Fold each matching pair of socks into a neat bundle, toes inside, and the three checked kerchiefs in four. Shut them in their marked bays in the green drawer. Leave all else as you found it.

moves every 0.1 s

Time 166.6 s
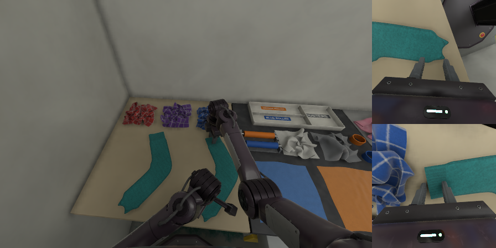C549 R536667369501600497522497403032e550611282 L515658290502600503439504421042e441628240 E500549

hold
R500502499500500500497
hold
R500502499501500500497
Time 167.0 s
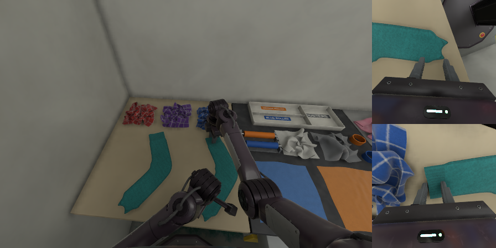C549 R536667369501600497522497403027e550611282 L515658290502600503439504421042e441628240 E500549

hold
R500502499500500501497
hold
R500502499501500500497
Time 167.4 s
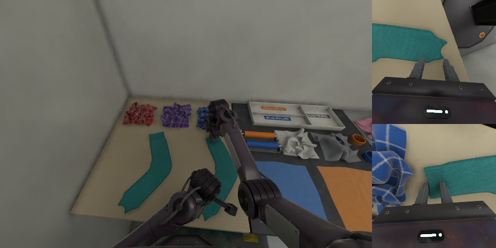C549 R536667369500600497522497403023e550612282 L515658290502600503439504421042e441628240 E500549

hold
R500502499500500500497
hold
R500503499500500500497
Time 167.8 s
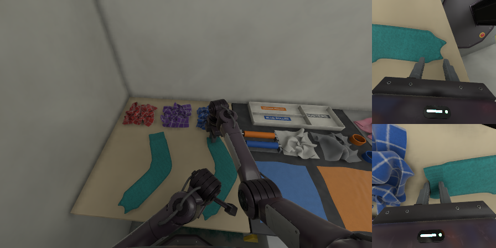C549 R536667369501600497522497403018e550612282 L515658290502600503439504421042e441628240 E500549

hold
R500502499501500500497
hold
R499503499500500500497
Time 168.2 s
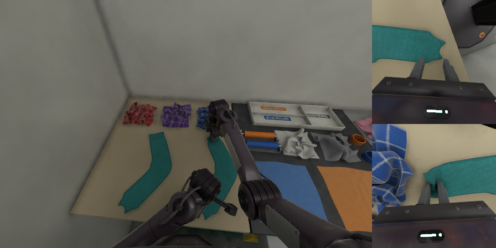C549 R536667369501600497522497403014e550612282 L515658290502600503439504421042e441628240 E500549

hold
R500503499500500500497
hold
R500503499501500500497
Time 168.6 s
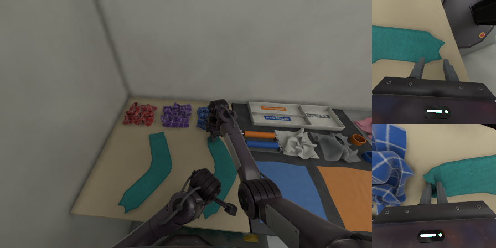C549 R536667369501600497522497403008e550612282 L515658290502600503439504421042e441628240 E500549

hold
R500503499500500500497
hold
hold
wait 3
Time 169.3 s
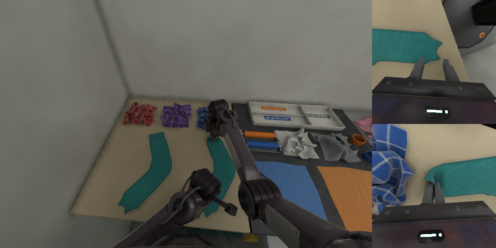C549 R536667370501600497522497403004e550612282 L515658290502600503439504421042e441628240 E500549

Re503498504
hold
Re504495507
Re505493509
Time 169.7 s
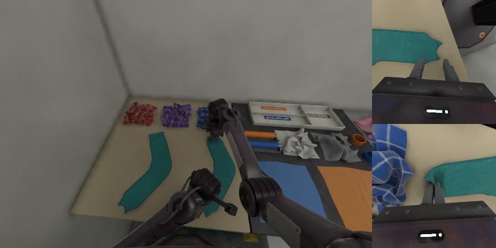C549 R536667370501600497522497403004e551610283 L515658290502600503439504421042e441628240 E500549

R500503499e505492509
Re505492509
R500500497e504494507 L501502499
R500494494 L503506498
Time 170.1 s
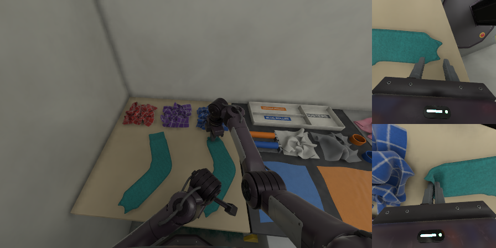C549 R536666369501600497522497403004e553608286 L515659290502600503439504421042e441628240 E500549

R501491493 L503504497
R500493495
R500497497
hold
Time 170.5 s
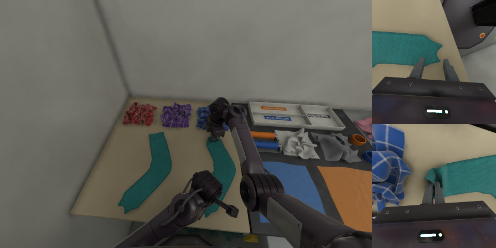C549 R536664367501600497522497403004e551609285 L516660289502600503439504421042e441628240 E500549

L500500500
L500500500500500500497
hold
hold
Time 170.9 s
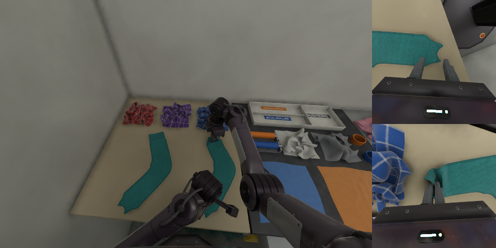C549 R536664367501600497522497403004e551609284 L516660289502600503439503421042e441628239 E500549

hold
L499500499500500500497
hold
L500500499500500500497
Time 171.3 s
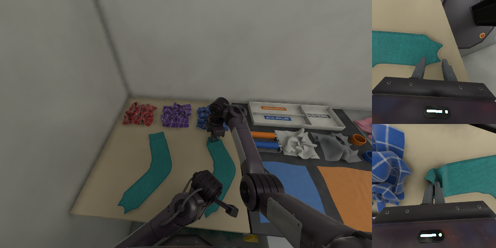C549 R536664367501600497522497403004e551609284 L516660289502600503439503421036e441628239 E500549

hold
L500499499500500500497
hold
L499499499500500500497
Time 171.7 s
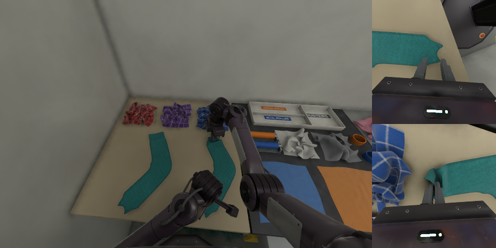C549 R536664367501600497522497403004e551609285 L516660289502600503439503421030e442628239 E500549

hold
L500500499500500500497
L500500499
L500500499500500500497
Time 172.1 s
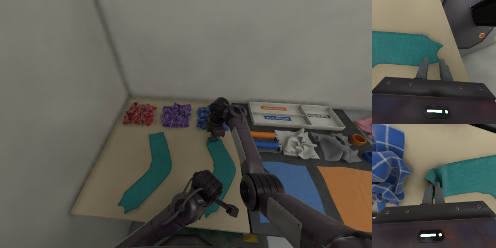C549 R536664367501600497522497403004e551609285 L516660289502600502439503421024e442628239 E500549

hold
L499499499500500500497
hold
L500500499500500500497
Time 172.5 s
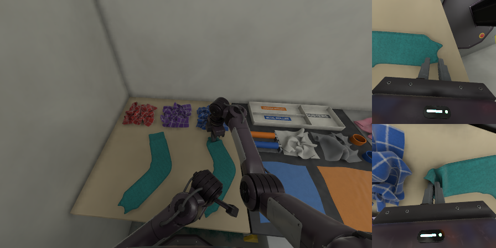C549 R536664367501600497522497403004e551609285 L516660289502600502439503421018e442628239 E500549

L500500499
L500499499501500500497
hold
L499500499500500500497
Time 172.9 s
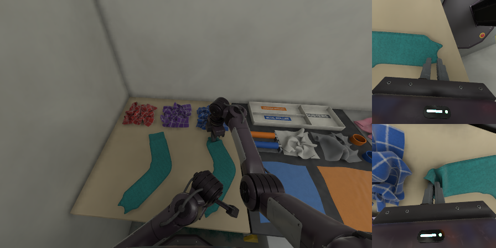C549 R536664367501600497522497403004e551609285 L516660289502600503439503421012e441628240 E500549

hold
L500499499500500500497
L500499499
hold
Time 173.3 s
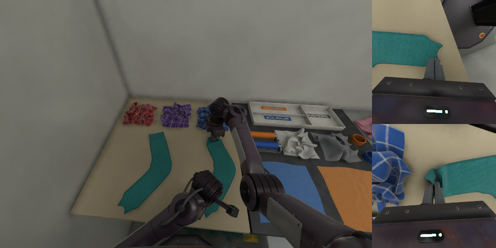C549 R536664367501600497522497403004e551609285 L516660289502600503439503421001e442628240 E500549

hold
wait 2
R500496496503500497500 L500500499500499500540
R501493492507500494500 L500501498500499499540
R501492491508500492500 L500500498500500499540
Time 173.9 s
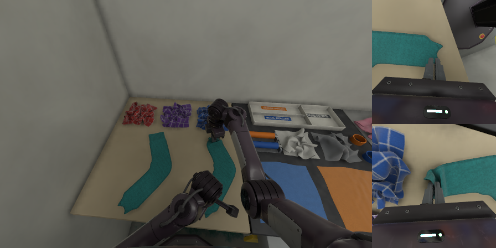C549 R537663365507600504522502402004e552612281 L516660288502600502440503420010e441628239 E500549

R500492491508500492500 L500500498500500500539
R500492492507500493500 L501501498
R501493492507500493500
R501492492507500492500
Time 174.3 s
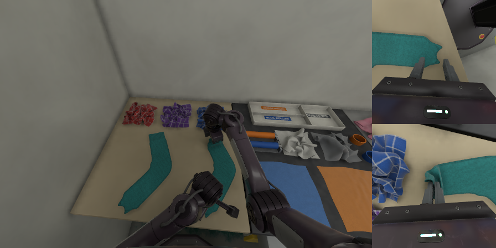C549 R537660362518597515523511403004e556616275 L516660288502600502440503420042e442628239 E500549

R501493492507500493500 L500501498
R500495495504500496500 L502503498
L503506498
L504506499
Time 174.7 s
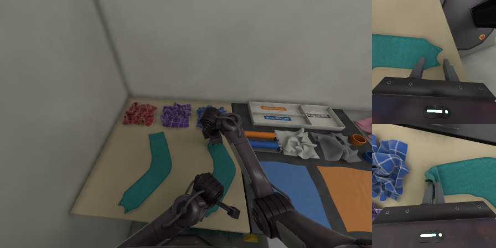C549 R537658361523595520523514404004e559618273 L517662288502600502440503420042e442628239 E500549

L504506498
L502506498
L500507499
L499508499
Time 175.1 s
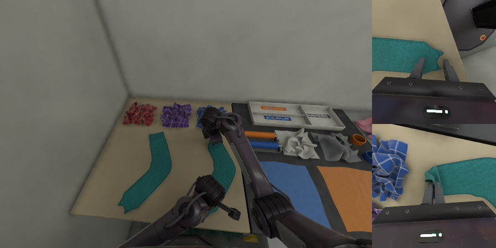C549 R537658361523595519523514404004e559618273 L518665288502600502440503420042e442628239 E500549

L499507499
hold
L500501499
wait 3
L499501499500500500497
hold
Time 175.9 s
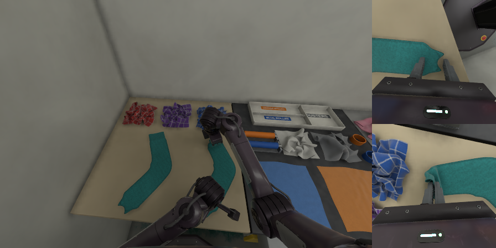C549 R537658361523595519523514404004e559618273 L518667288502600503440504420042e442628239 E500549

hold
hold
L499501499500500500497
hold
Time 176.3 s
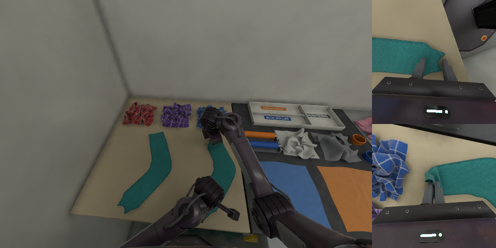C549 R537658361523595519523514404004e559618273 L518667288503600503440504420036e442628239 E500549

L499501498500500500497
hold
L499501498499500501497
hold
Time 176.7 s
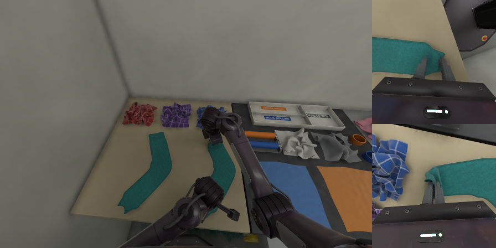C549 R537658361523595519523514404004e559618273 L518667288503600503440504420031e442628239 E500549

L499501499500500500497
hold
L499501498500500501497
hold
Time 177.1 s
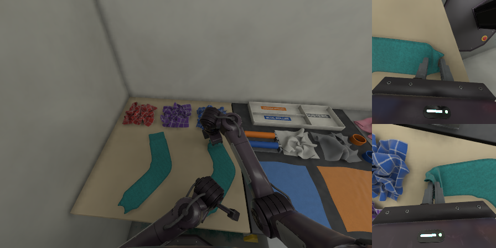C549 R537658361523595519523514404004e559618273 L518667288503600503440504420026e441628239 E500549

L499501499499500500497
hold
L499501498500500500497
hold
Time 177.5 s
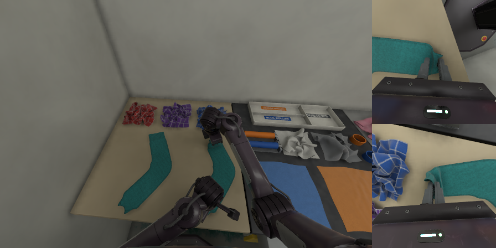C549 R537658361523595519523514404004e559618273 L518667288503600503440504420020e442628238 E500549

L499501498500501501497
hold
L499501499499500500497
hold
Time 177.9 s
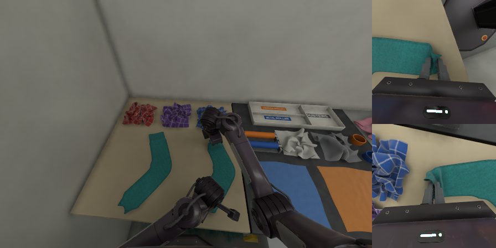C549 R537658361523595519523514404004e559618273 L518667288503600503440504420015e442628238 E500549

L499501498500500501497
L499501498500500501500
L499501498500500500497
hold
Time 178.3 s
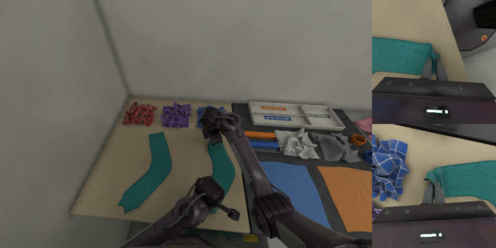C549 R537658361523595519523514404004e559618273 L518667288503600503440504420009e442628239 E500549

L499501498500500500497
hold
L499501499499500501497
hold
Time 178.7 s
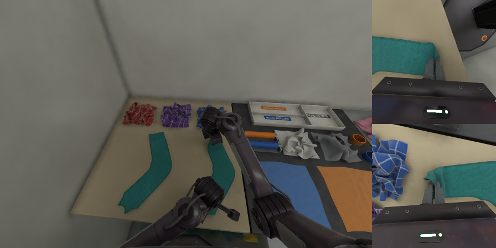C549 R537658361523595519523514404004e559618273 L518667288503600503440504420003e442628239 E500549

L499502499500500500500
hold
hold
R497498500500501502500 L494494500503499500506
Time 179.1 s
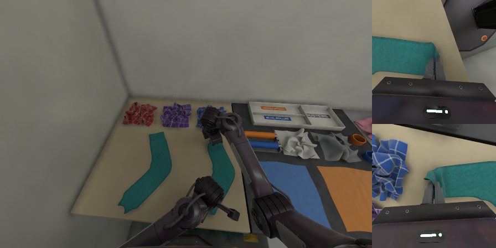C549 R537658361523595519523514404004e559618273 L518667288503600503440504420003e442628239 E500549

R495496502500503504500 L488487501505498499500
R493496502499504505500 L486483502507498499500
R493495502499504505500 L487484502507498499500
R495496501499505504500 L486487502505499500500
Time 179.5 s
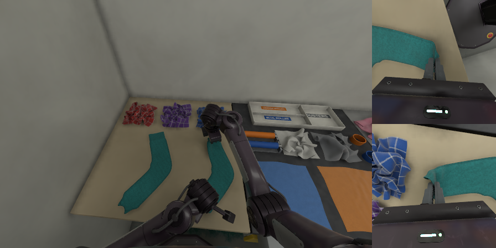C549 R535657362518597517517514403004e555617274 L513660289504599513442513419003e433627242 E500549

R496497500499506503500 L485492501
R497497499499506503500 L485494501502501501500
R497497499499506503500 L485494500502502501500
R497497499499506503500 L485494500
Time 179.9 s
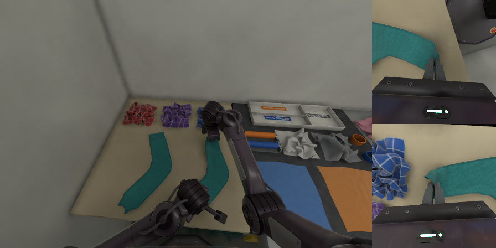C549 R533656362514598514508513401003e552617274 L506657290503599516441515421003e427626241 E500549

R497497499499505503500 L486495500501501500500e492499491
R498497499500503502500 L491497500e495499494
Le499500498
hold
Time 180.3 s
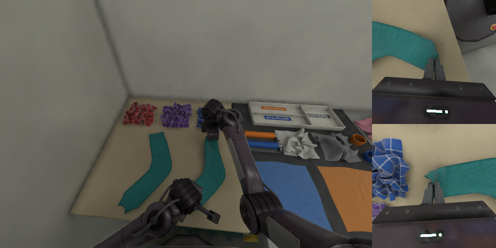C549 R532655362512598513502512401003e551617274 L503656290504599517440516421003e425625239 E500549

R500500499
hold
L500499499
hold
L501499499
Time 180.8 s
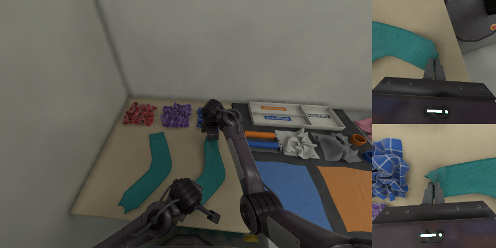C549 R532655362512598513503512401003e551617274 L503656290504599517440515421003e425625239 E500549

L501499499
hold
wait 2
B500501502
B501502503
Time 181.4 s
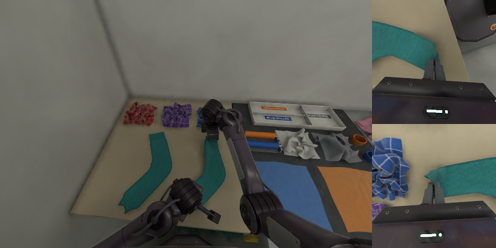C549 R532655362512598513503512401003e551617274 L503656290503599517440515421003e425625239 E500549

B501503505
B501504507
B501505509
B501506510
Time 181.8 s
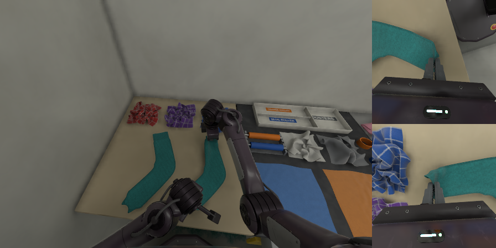C549 R532655362512598513503512401003e552617274 L503656290504599517440515421003e425625239 E500549

B502507511
B502507513
B502508514
B502509515
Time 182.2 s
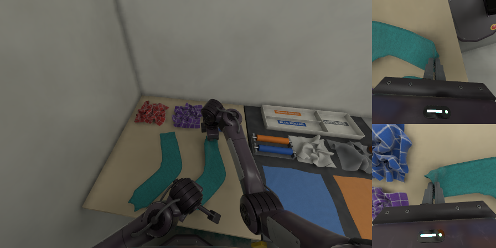C549 R532655362512598513503512401003e552617274 L503656290503599517440515421003e425625239 E500549

B502509516
B502509516
B502510517
B502510517
